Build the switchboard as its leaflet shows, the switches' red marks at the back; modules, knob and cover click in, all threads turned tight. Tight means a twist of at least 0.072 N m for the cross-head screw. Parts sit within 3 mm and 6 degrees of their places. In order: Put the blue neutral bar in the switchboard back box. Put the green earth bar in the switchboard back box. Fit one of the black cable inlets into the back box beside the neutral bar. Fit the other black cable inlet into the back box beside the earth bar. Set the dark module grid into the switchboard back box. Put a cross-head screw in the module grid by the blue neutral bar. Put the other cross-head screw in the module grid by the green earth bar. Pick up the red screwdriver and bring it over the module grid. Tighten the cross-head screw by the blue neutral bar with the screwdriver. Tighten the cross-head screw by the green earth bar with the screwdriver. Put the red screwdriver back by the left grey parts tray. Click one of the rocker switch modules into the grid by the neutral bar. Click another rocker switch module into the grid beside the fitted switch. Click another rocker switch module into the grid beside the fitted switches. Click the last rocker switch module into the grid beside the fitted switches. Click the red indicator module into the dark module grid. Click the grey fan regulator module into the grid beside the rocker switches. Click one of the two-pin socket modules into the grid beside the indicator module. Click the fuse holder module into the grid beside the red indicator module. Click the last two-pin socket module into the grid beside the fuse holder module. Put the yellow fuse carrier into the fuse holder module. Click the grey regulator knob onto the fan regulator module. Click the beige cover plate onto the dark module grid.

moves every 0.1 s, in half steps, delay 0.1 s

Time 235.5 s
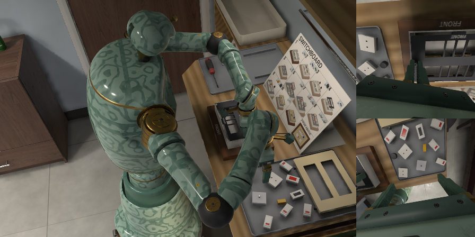C548 R539767427500600500521500402110e501726367 L535791482499600499509501600008e514731552

L499500503
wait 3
L499502503503500501500
L498504501
L498508501
L499508503
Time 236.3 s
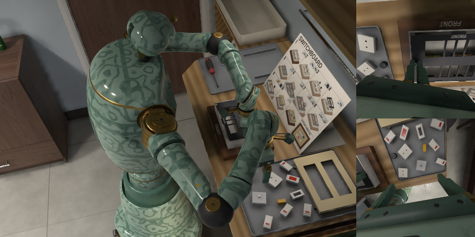C548 R539767427500600500521500402110e501726367 L535792482499600499509501600008e514731552

L499508503
hold
L498498501500500500500
L501498502
hold
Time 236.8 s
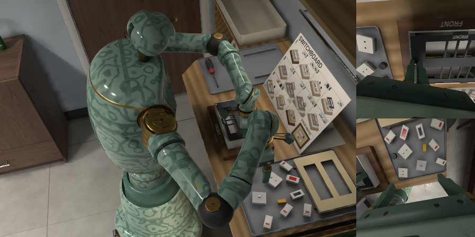C548 R539767427500600500521500402110e501726367 L535793482499600499509501600008e514732552

hold
hold
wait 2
L501500502502530499500
L501502502500572500500
L501502502500598500500
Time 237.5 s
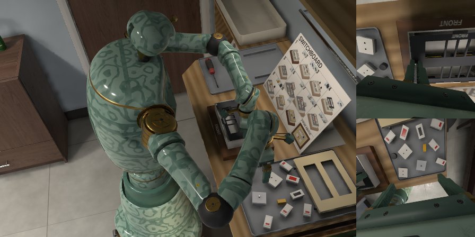C548 R539767427500600500521500402110e501726367 L535793482499600499524501597008e514733552

L501502502500606500500
L501502502500606500500
L501502502500606500500
L501500502500606500500
L501500502500606500500
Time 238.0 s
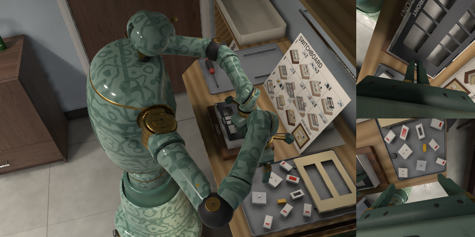C548 R539767427500600500521500402110e501726367 L535793482498600499594502535008e512740551

L501502502500606500500
L500502500500606500500
L500502500500606500500
L500500500500606500500
L500500500500606500500
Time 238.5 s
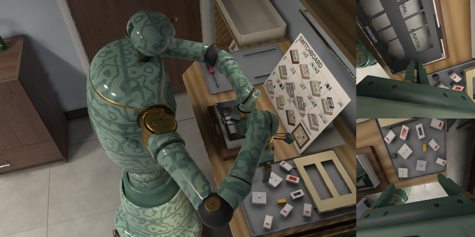C548 R539767427500600500521500402110e501726367 L535793482499600500581501441008e511745550

L500500500498606501500
L500502500498606501500
L498502501499604498500
L498500501499604498500
L498500501500606500500
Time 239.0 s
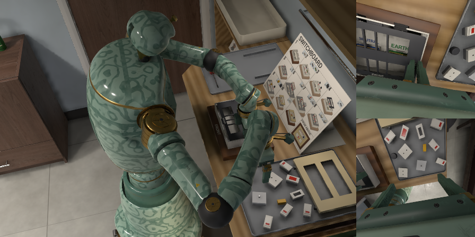C548 R539767427500600500521500402110e501726367 L535793482499600500497499400008e509751549

L500500500501606502500
L500502500501606502500
L498500501500606500500
L498500501498606501500
L498500501500606500500
